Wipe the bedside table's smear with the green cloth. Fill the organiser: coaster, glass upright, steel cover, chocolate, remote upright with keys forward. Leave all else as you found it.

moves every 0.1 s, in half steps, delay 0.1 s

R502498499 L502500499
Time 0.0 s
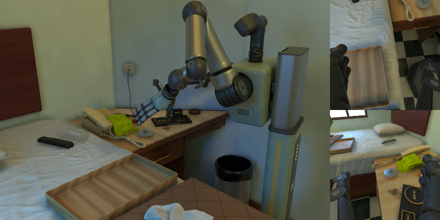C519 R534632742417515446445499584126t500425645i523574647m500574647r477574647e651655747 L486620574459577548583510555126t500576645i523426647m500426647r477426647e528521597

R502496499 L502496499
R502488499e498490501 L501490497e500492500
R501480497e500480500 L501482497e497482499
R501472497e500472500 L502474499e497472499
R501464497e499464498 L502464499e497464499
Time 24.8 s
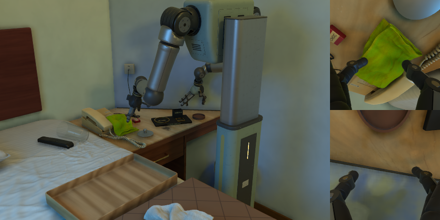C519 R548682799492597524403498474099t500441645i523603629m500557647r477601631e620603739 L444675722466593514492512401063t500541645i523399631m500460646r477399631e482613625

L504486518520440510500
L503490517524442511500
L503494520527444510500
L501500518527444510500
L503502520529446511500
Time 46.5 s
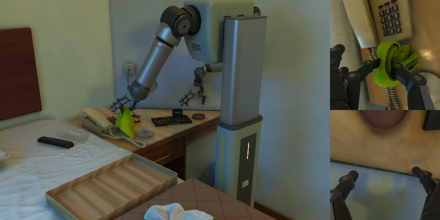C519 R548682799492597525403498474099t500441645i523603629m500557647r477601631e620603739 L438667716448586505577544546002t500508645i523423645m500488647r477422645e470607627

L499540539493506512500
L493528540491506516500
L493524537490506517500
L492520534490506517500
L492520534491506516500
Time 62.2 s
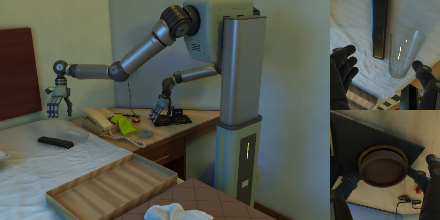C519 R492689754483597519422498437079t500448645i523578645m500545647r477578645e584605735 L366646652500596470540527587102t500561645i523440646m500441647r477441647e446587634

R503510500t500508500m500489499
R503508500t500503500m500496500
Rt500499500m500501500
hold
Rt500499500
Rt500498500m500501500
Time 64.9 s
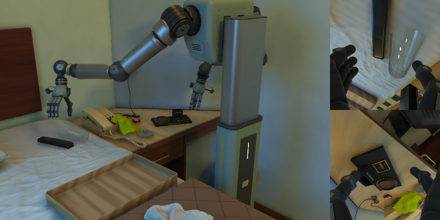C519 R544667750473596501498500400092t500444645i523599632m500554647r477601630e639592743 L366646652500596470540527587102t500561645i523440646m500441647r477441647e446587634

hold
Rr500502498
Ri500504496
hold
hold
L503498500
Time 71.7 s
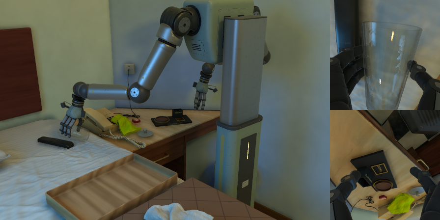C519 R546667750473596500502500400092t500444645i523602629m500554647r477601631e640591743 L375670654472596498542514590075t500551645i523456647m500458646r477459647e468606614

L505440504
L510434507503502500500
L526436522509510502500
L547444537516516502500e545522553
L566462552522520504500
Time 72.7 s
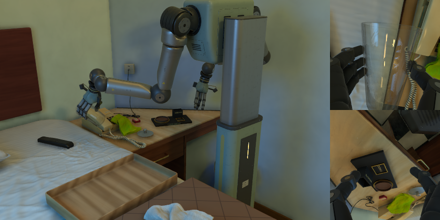C519 R546666750473596500502500400092t500444645i523602629m500554647r477601631e640591743 L400651675469589534563492577075t500551645i523456647m500458646r477459647e499614640

L582496563530522507500e564504515
L580498564528520509500e560510470
L584500565530522510500e562514436
L586502566532522511500e560512422
L586502566532520511500e557506420
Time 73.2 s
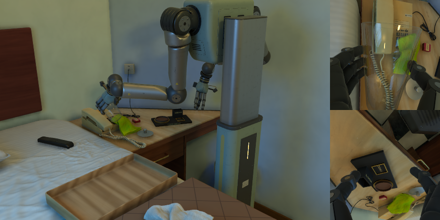C519 R546667750473596500502500400092t500444645i523602629m500554647r477601631e640591743 L422650694471573563579481558075t500551645i523456647m500458646r477459647e517617631

L584504565530520513500e550500425
L584508567532518514500e550494440
L583510566532516514500e543492452
L583510566533516517500e533492459
L584512565533516517500e523494469
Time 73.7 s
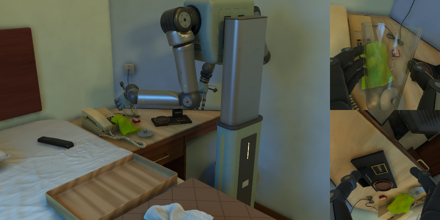C519 R546667750473596500502500400092t500444645i523602629m500554647r477601631e639591744 L445652713476548584590478538075t500551645i523456647m500458646r477459647e529615616

L582512563531514515500e513496480
L582514563531514515500e500498487
L581516565533514517500
L584518565533514517500
L583518566533512517500
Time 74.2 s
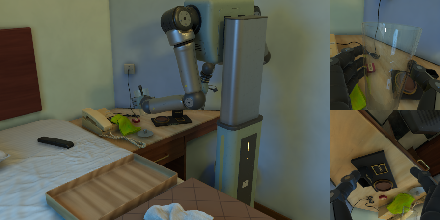C519 R546666750473596500502500400092t500444645i523602629m500554647r477601631e639591743 L467655732483518597597484520075t500551645i523456647m500458646r477459647e530615616

L578522565531512515500
L575524563531512515500
L570524557528510516500
L555524543522506511500
L536524529514504508500
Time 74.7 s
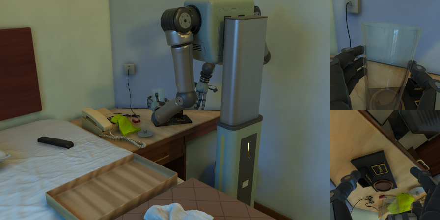C519 R546667750473596500502500400092t500444645i523602629m500554647r477601631e639591743 L488661750493488599600496507075t500551645i523456647m500458646r477459647e518617630

L518524513
L506524502503502502500
L502516497
hold
hold
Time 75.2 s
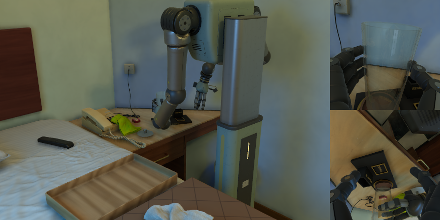C519 R546667750473596500502500400092t500444645i523602629m500554647r477601631e640591743 L491667753495483598600499505075t500551645i523456647m500458646r477459647e510616636

hold
hold
hold
L497498498
hold
L498498496
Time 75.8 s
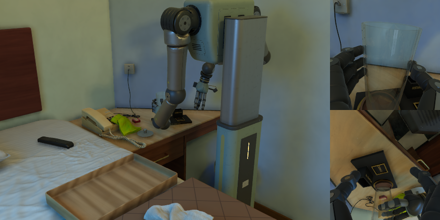C519 R546667750473596500502500400092t500444645i523602629m500554647r477601631e640591743 L491667753495483598600499505075t500551645i523456647m500458646r477459647e510616636

hold
hold
hold
L496504499
L493510500
L494512498
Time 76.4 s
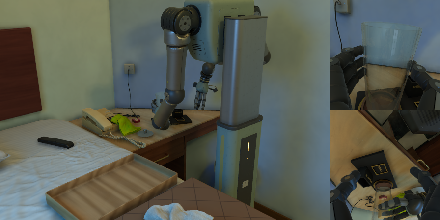C519 R546667750473596500502500400092t500444645i523602629m500554647r477601631e640591743 L490668753495483598600499505075t500551645i523456647m500458646r477459647e508616638

L497510498
hold
hold
hold
L500504497
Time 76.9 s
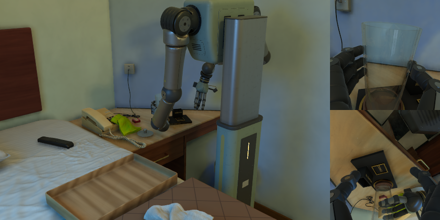C519 R546667750473596500502500400092t500444645i523602629m500554647r477601631e640591743 L490670753495483598600499505075t500551645i523456647m500458646r477459647e506615639

L498510496
L498512496
L500512497t500488500i500506500m500506500r500506500
Lt500496500i500502500m500502500r500502500
Lt500501500i500499500m500499500r500499500
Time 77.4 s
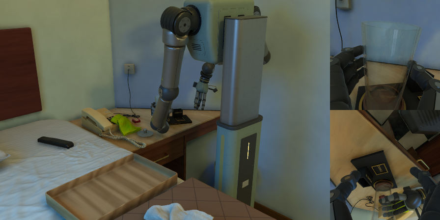C519 R546666750473596500502500400092t500444645i523602629m500554647r477601631e640591743 L490672753495482598600498505076t500551645i523456647m500457647r477459647e502614644

hold
Lt500501500i500499500m500499500r500499500
Lt500501500i500499500m500499500r500499500
Lt500503500i500497500m500497500r500497500
Lt500506500i500493500m500492500r500492500
Li500492500m500491500r500489500
L500498497t500503500i500494500
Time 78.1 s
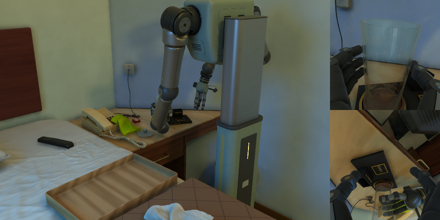C519 R546667750473596500502500400092t500444645i523602629m500554647r477601631e640591743 L490673753495483598600499505086t500556645i523450647m500452647r477453647e502614644

Lt500499500
hold
hold
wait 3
L501492478
L504486458
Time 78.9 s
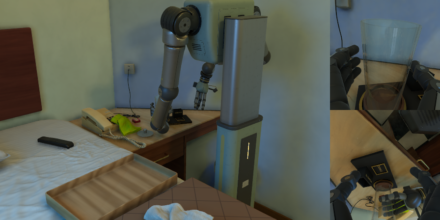C519 R546667750473596500502500400092t500444645i523602629m500554647r477601631e640591743 L490673752495483598600499505091t500556645i523446647m500447647r477446647e503614641

L505480439
L504476434
L503480442
L503486460
L500492480501500498500
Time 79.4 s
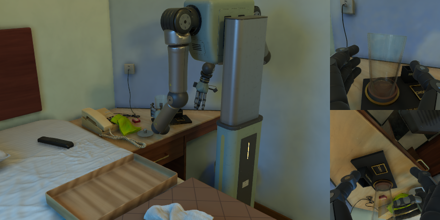C519 R546666750473596500502500400092t500444645i523602629m500554647r477601631e640591743 L491668738495484598600499505091t500556645i523446647m500447647r477446647e514617623

hold
hold
hold
Lm500499500r500499500
Lt500503501i500492500m500496501r500492500
Lt500509502i500480498m500490501r500480498
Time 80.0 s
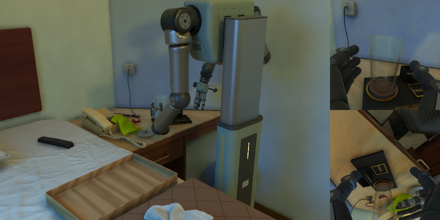C519 R546667750473596500502500400092t500444645i523602629m500554647r477601631e639591743 L491668736495483598600498505091t500556645i523446647m500446647r477446647e515617623

Lt500513502i500461488m500484501r500461488
Lt500516500i500461485m500484500r500461485
Li500474488m500489499r500474488
Lt500508498i500488492r500489492
Li500494495r500495495
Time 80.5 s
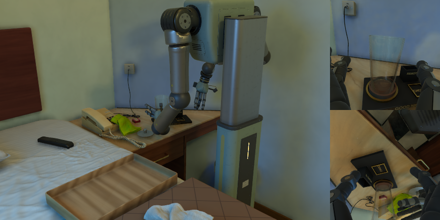C519 R546667750473596500502500400092t500444645i523602629m500554647r477601631e639591743 L491668736495483598600498505126t500573646i523401633m500427647r477402633e515617623

hold
hold
hold
L501500498e496502489
L501500496498500499500t500498500m500502500e499502482
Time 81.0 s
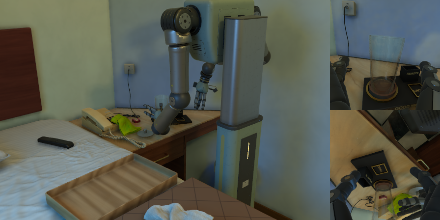C519 R546667750473596500502500400092t500444645i523602629m500554647r477601631e639591743 L491668736495483598600498505126t500575645i523399630m500426647r477398629e514617622

L494498488488498496500t500494500m500505500e529498467
L487498480477494491500t500491500m500508500e559492457
L485498474471492489500t500490500m500510500
L483498473468492489500t500490500m500511500
L481498471467490488500t500491500m500511500
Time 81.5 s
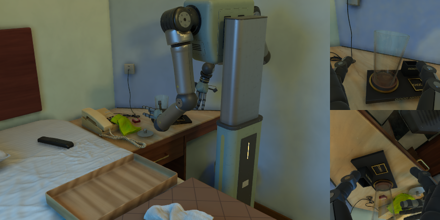C519 R546666750473596500502500400092t500444645i523602629m500554647r477601631e640591744 L488668732490501600599493510111t500566645i523399630m500436647r477398629e527615612

L479500472467490488500t500493500m500510500
L479500472467490488500t500494500m500511500
L480500473467490488500t500494500m500511500e534486481
L481500471466488489500t500493499m500511499e519490474
L483500473466488489500t500493499m500511499e507492473
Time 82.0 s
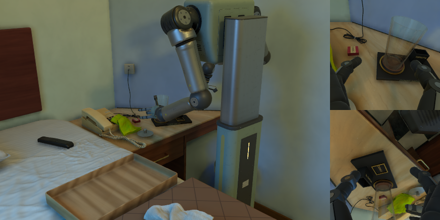C519 R546667750473596499502500400092t500444645i523602629m500554647r477601631e639592744 L482669725483534593596486523086t500556646i523399630m500452647r477398629e538612605

L482500474467488488500t500492500m500511500e503496480
L479500475468488489500t500492500m500511500e505498494
L480502473467488491500t500491500m500512500e509498504
L482504474467486491500t500491500m500512500e501500506
L480506473467486491500t500491500m500505500e486504502
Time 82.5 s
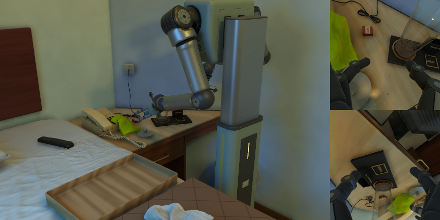C519 R546667750473596500502500400092t500444645i523602629m500554647r477601631e639592744 L477670718478562575591486538059t500545645i523399630m500468646r477398629e540611603

L477508473467486491500t500491500m500505500e484506511
L477508473467484491500t500490500e489508522
L479508475466484492500t500488500
L481510476466484492500t500498499i500499499m500504499
L481512476468486493500t500492498i500501501m500514496r500501502
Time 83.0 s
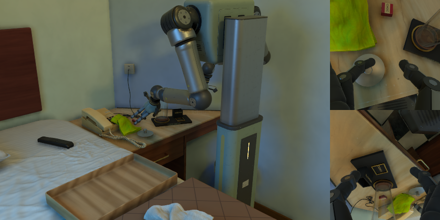C519 R546667750473596500502500400092t500444645i523602629m500554647r477601631e639592744 L471673710476583550584492554040t500532645i523399630m500475646r477398629e534613608

L482512477470486493500t500498500i500499499m500500501r500499500
L484510478475488494500t500495500m500497501
L491506486485492497500i500498498m500493502
L495500494
L500498497
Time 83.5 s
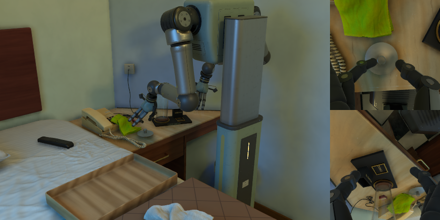C519 R546667750473596500502500400092t500444645i523602629m500554647r477601631e639591744 L468676706477593529578500563033t500528645i523399631m500476646r477397629e522616610

Li500497497m500499500
L500502497
L495522494
L491544488
L496552489
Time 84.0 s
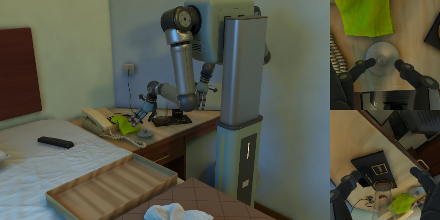C519 R546667750473596500502500400092t500444645i523602629m500554647r477601631e639591744 L467679705476593529578500563034t500527645i523399631m500475647r477397629e525616612

L500552493
L501540496
L500526497
L498512499
L501504498
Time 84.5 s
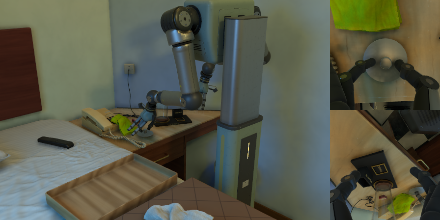C519 R546667750473596500502500400092t500444645i523602629m500554647r477601631e639591744 L467690704476593529578500563034t500527645i523399631m500475647r477397629e528616614

hold
hold
Lt500499500i500498498m500502500
Lt500496500m500505500
hold
Lt500496500m500505500
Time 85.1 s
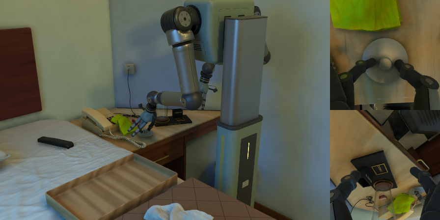C519 R546667750473596500502500400092t500444645i523602629m500554647r477601631e639591744 L467691704476593529578500563030t500525645i523400632m500478647r477397629e528615614

Lt500496500m500505500
Lt500496500m500505500
Lt500496500m500505500
Lt500499500m500505500
Lt500498499i500498498m500505498r500501501
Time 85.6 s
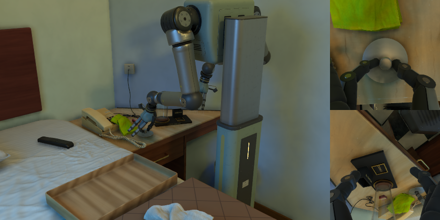C519 R546667750473596500502500400092t500444645i523602629m500554647r477601631e639591744 L467690704476593529578500563020t500521645i523400632m500483647r477397629e528615614

Lt500494498i500501500m500510496r500504503
Lt500490497i500504503m500514494r500507506
Li500506504r500507505
Lt500490497i500505504r500506505
Li500503502m500514495r500506505
